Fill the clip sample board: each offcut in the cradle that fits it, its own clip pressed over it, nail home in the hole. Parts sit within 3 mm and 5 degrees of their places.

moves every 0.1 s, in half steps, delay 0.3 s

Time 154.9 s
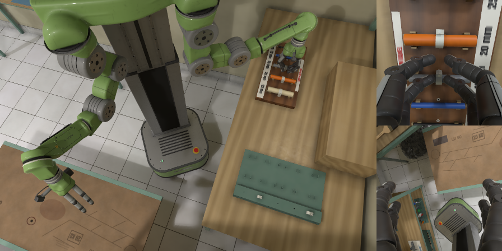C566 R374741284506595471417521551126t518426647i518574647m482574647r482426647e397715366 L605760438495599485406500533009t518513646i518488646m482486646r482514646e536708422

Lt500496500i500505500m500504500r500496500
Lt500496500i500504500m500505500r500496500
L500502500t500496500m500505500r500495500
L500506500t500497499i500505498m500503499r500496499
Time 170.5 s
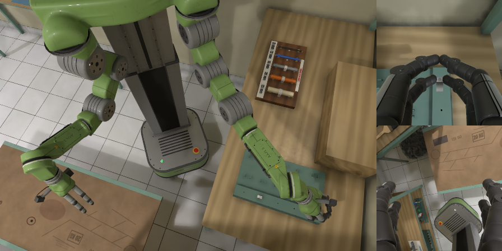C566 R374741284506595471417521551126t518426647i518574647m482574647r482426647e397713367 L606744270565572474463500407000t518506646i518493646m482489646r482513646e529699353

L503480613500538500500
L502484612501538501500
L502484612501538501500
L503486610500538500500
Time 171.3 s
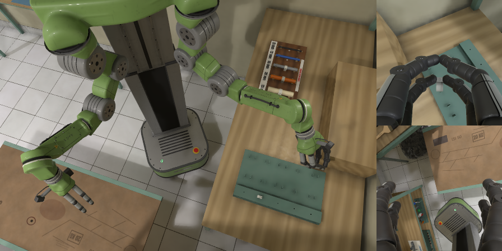C566 R374741284506595471417521551126t518426647i518574647m482574647r482426647e397713367 L606734309546571447425500434000t518507646i518493646m482489646r482513646e521711390

L503500613501540501500
L502506615501538501500
L502506615500538500500
L502510615500540500500e538488528
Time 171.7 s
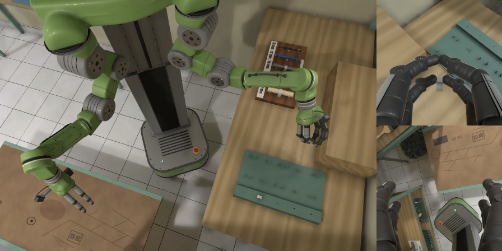C566 R374741284506595471417521551126t518426647i518574647m482574647r482426647e397713367 L606733334528572436408501461000t518507646i518493646m482489646r482513646e520711400

L502512615501540501500e547486529
L503516613501540501500
L503518613501538501500
L500520613501538501500
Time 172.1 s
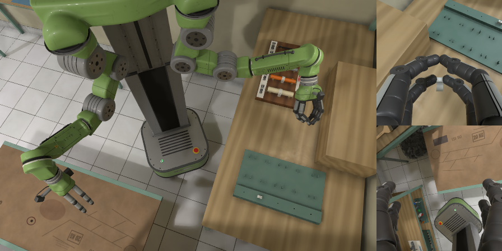C566 R374741284506595471417521551126t518426647i518574647m482574647r482426647e397713367 L606734357510571431401501487000t518507646i518493646m482489646r482513646e524709406

L500522610501538501500
L501532602501536501500
L499544589501530501500
L499550559500520500500
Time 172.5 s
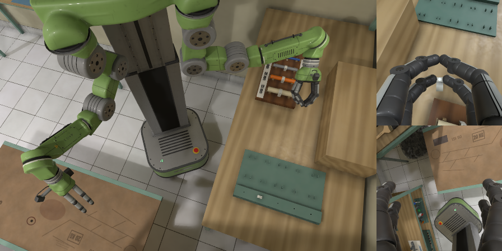C566 R374741284506595471417521551126t518426647i518574647m482574647r482426647e397713367 L606738379491572431401501514000t518506646i518493646m482489646r482513646e534704413

L498548530501510499500
L497532511
L497512503
hold
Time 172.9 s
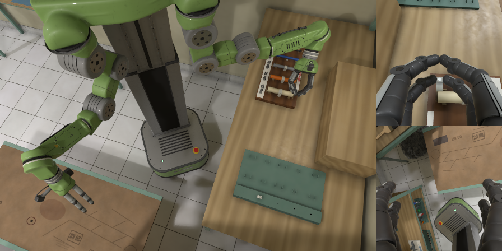C566 R374741284506595471417521551126t518426647i518574647m482574647r482426647e397713367 L606747395478571433405500532000t518506646i518493646m482489646r482513646e544700419

hold
hold
hold
hold
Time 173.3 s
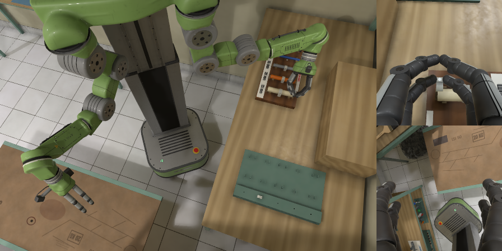C566 R374741284506595471417521551126t518426647i518574647m482574647r482426647e397713367 L606750395478572434405501532000t518506646i518493646m482489646r482513646e545702420

L496498501
hold
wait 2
L499498501 B497501500
B489505500
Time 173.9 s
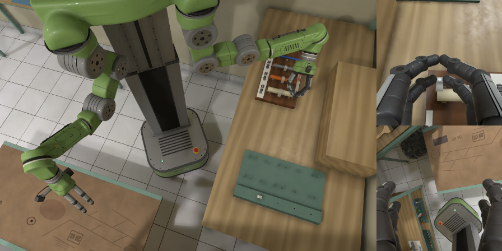C566 R374741284506595471417521551126t518426647i518574647m482574647r482426647e397713367 L606750395478572434405501532000t518506646i518493646m482489646r482513646e544702419

B478510500
B466514500
B455518499
B446522499
B441525499
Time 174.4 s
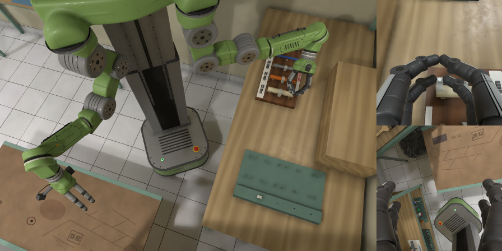C566 R374742287506596471417521551126t518426647i518574647m482574647r482426647e398713371 L606750398478573435405501532000t518506646i518493646m482489646r482513646e545702424

B438526500
B439526500
B441525499
B447522499
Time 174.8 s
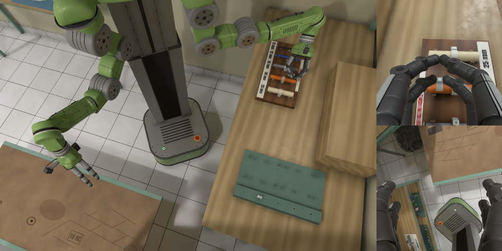C566 R376741311506595471417521551126t518426647i518574647m482574647r482426647e400713394 L608750422478572434405501533000t518506646i518493646m482489646r482513646e547702446

L497498497 B454519500
B463515500
B475510500
B487505500
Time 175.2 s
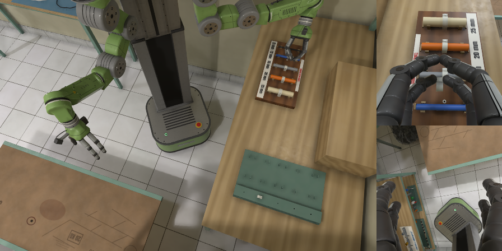C566 R380741338506595470417521551126t518426647i518574647m482574647r482426647e403713420 L612750448478572434406501533000t518506646i518493646m482489646r482513646e550702472

hold
hold
hold
hold
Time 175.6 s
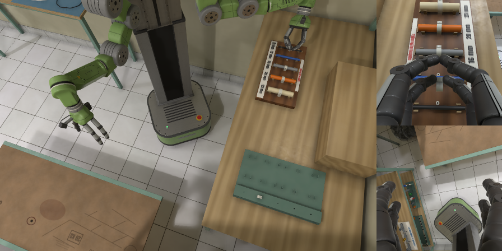C566 R381740351506595470417521551126t518426647i518574647m482574647r482426647e404713432 L613750461478572434405501533000t518506646i518493646m482489646r482513646e551702484

hold
hold
hold
hold
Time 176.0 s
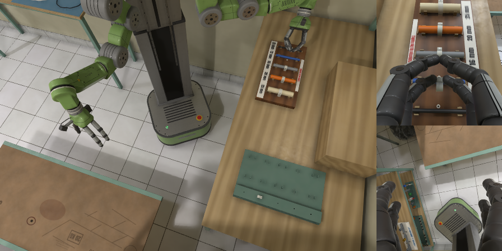C566 R381742349506595471417521551126t518426647i518574647m482574647r482426647e404713432 L613750459478572435406500533000t518506646i518493646m482489646r482513646e552702484

hold
hold
hold
hold
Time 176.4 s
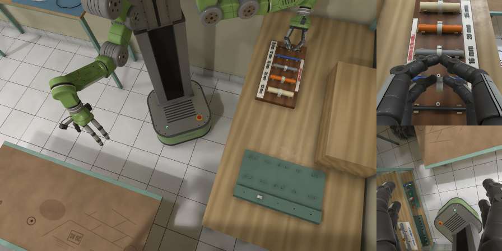C566 R381741350506595471417521551126t518426647i518574647m482574647r482426647e404713432 L613750460478572434405501533000t518506646i518493646m482489646r482513646e552702484

L495512491
L492528480e495514491
L492538480e495516491
L496538487e497518494
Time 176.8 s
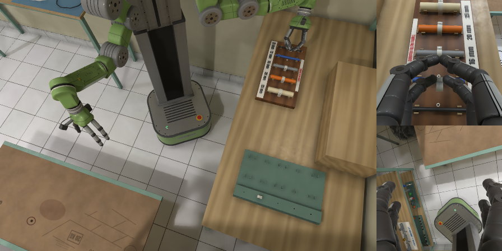C566 R381741349506595471417521551126t518426647i518574647m482574647r482426647e404713432 L613750460478572434406501533000t518506646i518493646m482489646r482513646e552702484

L497534494
L497524500
L497514503
L499510501
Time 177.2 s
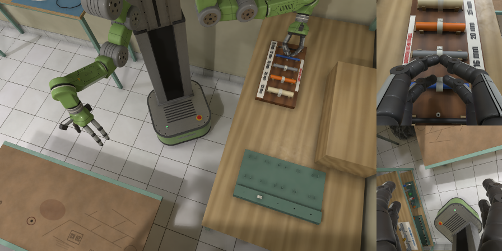C566 R381741349506595471417521551126t518426647i518574647m482574647r482426647e404714432 L612756457477572434406500533000t518506646i518493646m482489646r482513646e551706483

hold
L497500500
hold
hold
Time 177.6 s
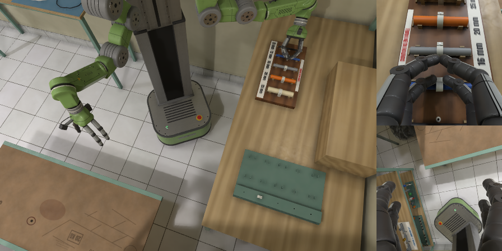C566 R381741349506595471417521551126t518426647i518574647m482574647r482426647e404714432 L612761456478572434406500533000t518506646i518493646m482489646r482513646e551708483

hold
Li500503499
Lt500502500i500499500m500502499r500498499
Lt500508501i500493501m500496500r500503500
Lt500512501i500488501m500492500r500506500
Lm500492500
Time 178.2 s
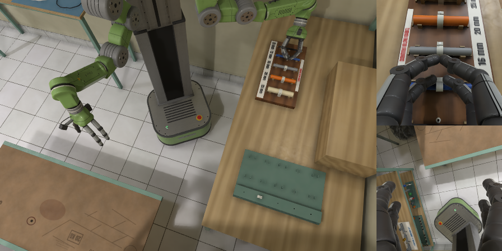C566 R381741349506595471417521551126t518426647i518574647m482574647r482426647e404714432 L612762456478572434406501533000t518507646i518493646m482489646r482513646e550708483

hold
hold
Lm500499500
hold
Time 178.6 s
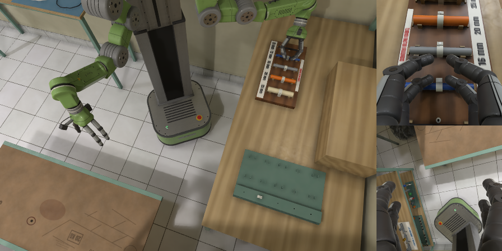C566 R381741349506595471417521551126t518426647i518574647m482574647r482426647e404714432 L612762456478572434406501533019t518518647i518483647m482482646r482518646e550708483

L499492501504502499500
L497486500509502497500
L496488496519500493500
L494492494526500489500
L496496493531500489500
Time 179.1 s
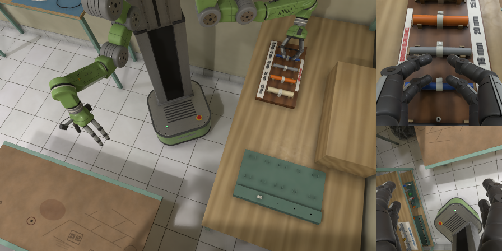C566 R381741349506595471417521551126t518426647i518574647m482574647r482426647e404714432 L612761456478573436406500533021t518519647i518481647m482481646r482519646e550708483

L494496494533500488500
L494498494534500489500
L496498493534500487500
L497500494534500487500
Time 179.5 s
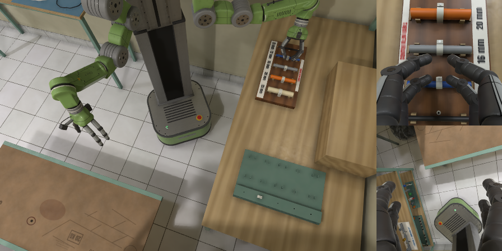C566 R381741349506595471417521551126t518426647i518574647m482574647r482426647e404714432 L611760455483585451406500533021t518519647i518481647m482481646r482519646e546709479

L496500496533500488500
L496500496527500491500
L497500497520500495500
L497500500511502497500
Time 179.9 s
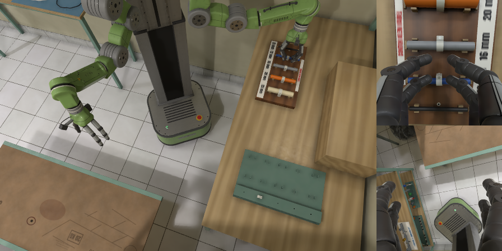C566 R381741349506595471417521551126t518426647i518574647m482574647r482426647e404714432 L611760454492596473406501533021t518519647i518481647m482481646r482519646e541711474

hold
hold
hold
L499498501t500494500i500506500m500505500r500495500
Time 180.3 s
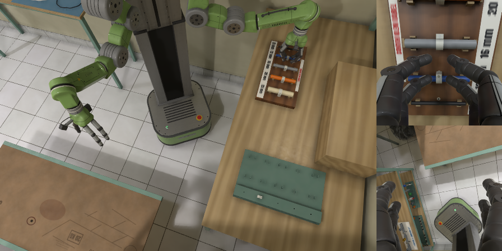C566 R381741349506595471417521551126t518426647i518574647m482574647r482426647e404714432 L611761454495599485406500534021t518519647i518481647m482481646r482519646e539712471

hold
Lt500494499
Lt500494499i500506499m500505500r500495500
Lt500494500i500506500m500505500r500495500
Lm500505500r500495500
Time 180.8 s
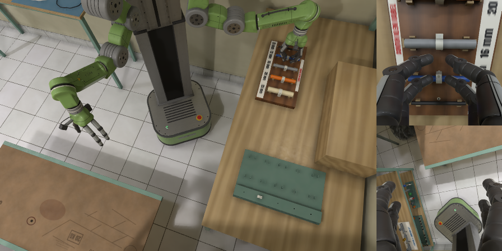C566 R381741349506595471417521551126t518426647i518574647m482574647r482426647e404714432 L611761454495599485406500534016t518516647i518483647m482483647r482517647e538712471

Lt500495500i500505500m500505500r500495500
Lt500496500i500505500m500505500r500495500
L499502501m500505500r500495500
L500506503499498499500t500496498i500506497m500505498r500495498
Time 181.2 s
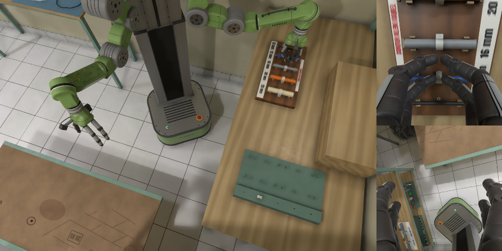C566 R381741349506595471417521551126t518426647i518574647m482574647r482426647e404714432 L611761454495599485406500534001t518508647i518491647m482489647r482511647e539712471

L500510503t500494498i500508497m500506498r500494498
L497512503
L499510501t500495498m500505498r500495498
Lt500495498i500508497
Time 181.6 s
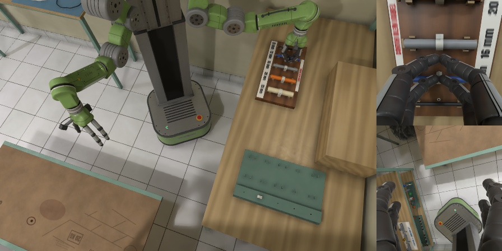C566 R381741349506595471417521551126t518426647i518574647m482574647r482426647e404714432 L611761454495599485406501534000t518506647i518493648m482493647r482507647e538713471

Li500507497r500496499
Lt500496498
hold
L499508501
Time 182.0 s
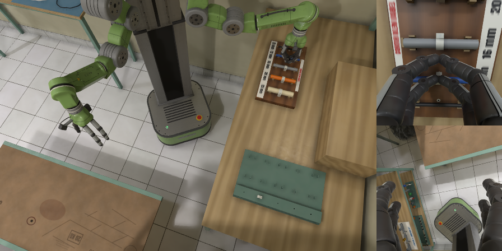C566 R380741349506595471417521551126t518426647i518574647m482574647r482426647e404714432 L611762454496599485406501533000t518505647i518493648m482493647r482505646e538713471

L499510501i500506497
L499514501t500496498r500497499
L499518501
L499524501
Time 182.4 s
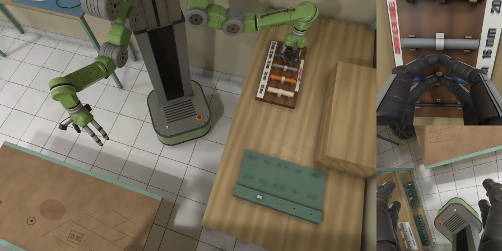C566 R380741349506595471417521551126t518426647i518574647m482574647r482426647e404714432 L611762454496599485406501533000t518505647i518493647m482493647r482505645e538713471

L500526503t500497498m500505498
L500528503m500505498
L500528503498500504500i500505497
hold
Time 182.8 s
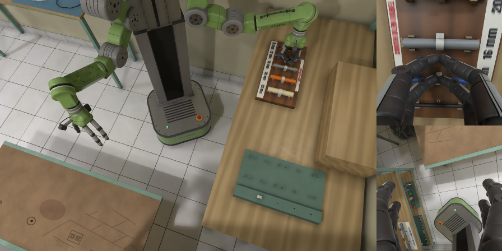C566 R380741349506595471417521551126t518426647i518574647m482574647r482426647e404714432 L611763454497599485406502533000t518505647i518493647m482493646r482506644e538714471

L500522503t500497498
L500514503i500505498
L500504503
L500494503
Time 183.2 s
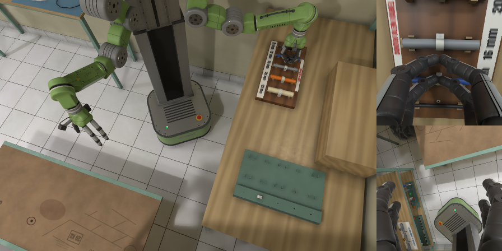C566 R380742349506595471417521551126t518426647i518574647m482574647r482426647e404714432 L611763454497599486406502533000t518506647i518493646m482493646r482506644e538714471

L500490503
Li500504498
Lt500498499
hold
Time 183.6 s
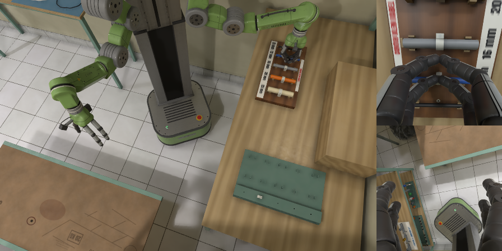C566 R381741349506595471417521551126t518426647i518574647m482574647r482426647e404714432 L611762454495599485406501533000t518506646i518493646m482493646r482506645e538713471

hold
L499498501t500499499i500502499m500503498r500498499
Lt500506500i500495500m500497499r500504500
Lt500513500i500488501m500490500r500511501
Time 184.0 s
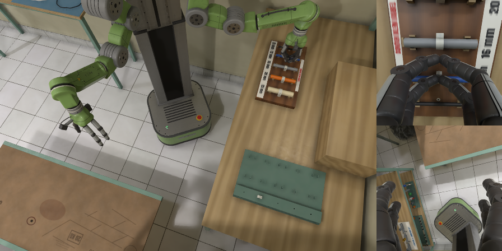C566 R381741349506595471417521551126t518426647i518574647m482574647r482426647e404714432 L611761454495599485406501533000t518506646i518493646m482493646r482506646e538712471

Lt500514501i500486501m500488501r500513501
Lt500509500
Li500495500m500495500
L499504501r500502500
L499514499t500499500
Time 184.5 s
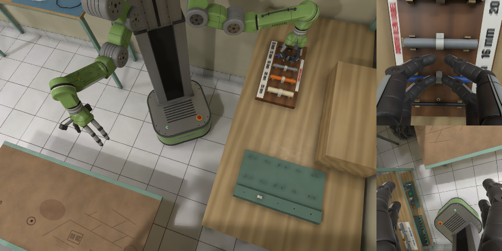C566 R381741349506595471417521551126t518426647i518574647m482574647r482426647e404714432 L611761454495599485406501533011t518515646i518487647m482488646r482511646e538712471

L499518499i500501500
hold
hold
Lt500499500
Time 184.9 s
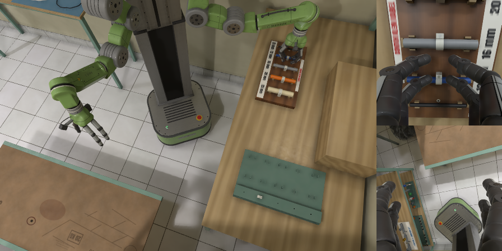C566 R381741349506595471417521551126t518426647i518574647m482574647r482426647e404714432 L611763454495599485406500533024t518521646i518480647m482481646r482519647e538713471

Li500501500m500501500
Lt500496500i500506500m500504500r500495500
hold
Lt500496500i500506499m500504500r500495500
Lt500496500i500506499m500504500r500495500
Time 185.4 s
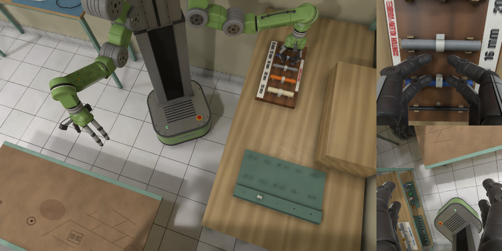C566 R381741349506595471417521551126t518426647i518574647m482574647r482426647e404714432 L611764454495599485406501533022t518519646i518481647m482481646r482519647e538714471

Lt500496500i500506500m500504500r500495500
Lt500496500m500504500r500495500
Lt500496500i500504500m500504500r500500499
Lt500496500i500505500m500502500r500500499
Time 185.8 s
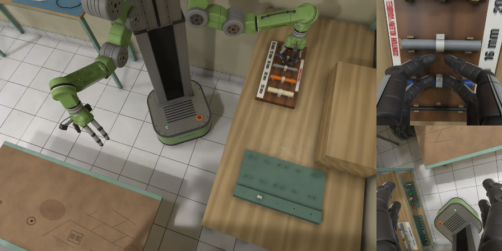C566 R381741349506595471417521551126t518426647i518574647m482574647r482426647e404714432 L611764454495599485406501533011t518514646i518487646m482485646r482514647e538714471

Lt500496500i500505500m500499500
Lt500496501m500499500
Lt500496500
Lt500498498i500505497m500506498r500495498
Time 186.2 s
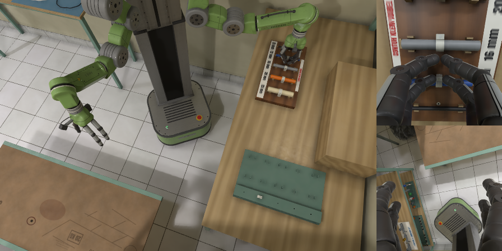C566 R381741349506595471417521551126t518426647i518574647m482574647r482426647e404714432 L611764454495599485406501533000t518509646i518493647m482488647r482513647e538714471

L499496501t500498498i500506497m500507498r500494498
L499494501t500497498i500508497m500508498r500493498
L499490501t500496499
L497488503
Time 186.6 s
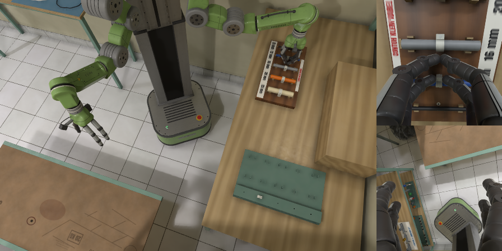C566 R381741349506595471417521551126t518426647i518574647m482574647r482426647e404714432 L611764454495599485406501533000t518507647i518495647m482488647r482513646e538714471

L497490503
hold
hold
Li500506497
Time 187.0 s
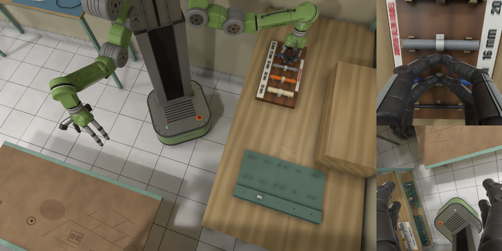C566 R381741349506595471417521551126t518426647i518574647m482574647r482426647e404714432 L611762454495599485406501533000t518508647i518495647m482493646r482508645e538713471

hold
L499484501t500498499i500504498m500502499r500499500
Re500498500 L499458501t500504499i500496499m500496500r500505501e506490500
L502446479497492500500t500510500i500487500m500490501r500510502
L504454441493482501500t500512500i500485500m500488501r500511501
L505472410490474504500
